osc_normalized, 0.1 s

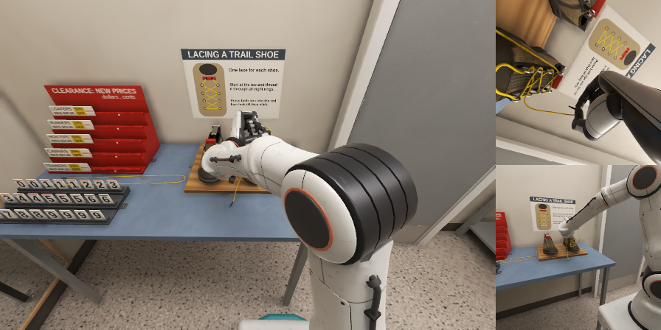R 724 96 209, 51 -86 -6, 86 50 11, 0, tips 23 58 154, 26 75 157, 9 64 89, -14 60 80, -31 60 72. Base. Camera 27 158 587, 78 1 -63, 2 -100 0

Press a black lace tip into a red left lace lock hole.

[0.070, 0.036, -0.042, -0.008, 0.003, 0.002, 1.00, 0.000, 0.000, 0.000, 0.000, 0.000, 0.000, 0.000, 0.000, 0.000, 0.000, 0.000, 0.000, 0.000, 0.000, 0.000, 0.000, 0.000, 0.000]
